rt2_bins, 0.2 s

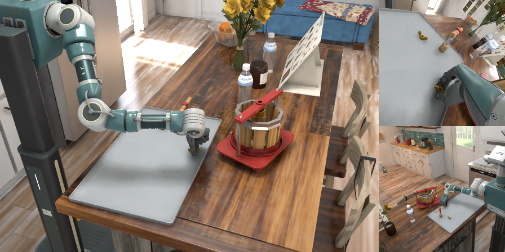R 56 -601 20, 0 0 -100, 97 24 0, 9, tips 15 32 124, 23 55 125, 6 57 125, -10 40 64, -21 39 58. Base. Camera -1012 -1026 904, 77 32 -56, 37 -93 -2

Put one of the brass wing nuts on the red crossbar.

0 129 126 147 128 128 126 255 128 128 128 128 127 128 128 127 128 128 128 126 128 128 127 128 128 128
